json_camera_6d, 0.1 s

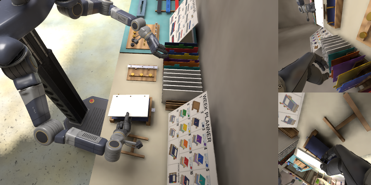R -59 120 919, 10 -85 51, 10 52 85, 0, tips 15 38 124, 24 53 125, 7 54 125, -10 43 56, -22 42 51. L 160 -230 1057, 88 33 34, 10 -84 54, 10, tips 15 -34 124, 24 -59 125, 6 -59 125, -10 -40 66, -21 -39 59. Base. Camera 956, -5 -55 -84
{"right": {"position": [-0.059, 0.120, 0.919], "rotation": [0.990, 0.031, -0.137, 0.101, 0.521, 0.848], "gripper": 0.000, "thumb": [0.015, 0.038, 0.124], "index": [0.024, 0.053, 0.125], "middle": [0.007, 0.054, 0.125], "ring": [-0.010, 0.043, 0.056], "little": [-0.022, 0.042, 0.051]}, "left": {"position": [0.160, -0.230, 1.057], "rotation": [-0.460, 0.438, 0.772, 0.105, -0.837, 0.537], "gripper": 0.010, "thumb": [0.015, -0.034, 0.124], "index": [0.024, -0.059, 0.125], "middle": [0.006, -0.059, 0.125], "ring": [-0.010, -0.040, 0.066], "little": [-0.021, -0.039, 0.059]}, "base": [0.000, 0.000, 0.000]}

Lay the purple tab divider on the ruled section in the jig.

{"right": {"position": [-0.058, 0.117, 0.924], "rotation": [0.992, 0.042, -0.120, 0.081, 0.522, 0.849], "gripper": 0.000, "thumb": [0.018, 0.059, 0.115], "index": [0.021, 0.043, 0.121], "middle": [0.005, 0.045, 0.120], "ring": [-0.010, 0.043, 0.056], "little": [-0.021, 0.041, 0.052]}, "left": {"position": [0.154, -0.228, 1.061], "rotation": [-0.455, 0.436, 0.776, 0.131, -0.829, 0.543], "gripper": 0.011, "thumb": [0.015, -0.034, 0.124], "index": [0.024, -0.060, 0.125], "middle": [0.006, -0.060, 0.126], "ring": [-0.010, -0.040, 0.066], "little": [-0.021, -0.039, 0.060]}, "base": [0.000, 0.000, 0.000]}
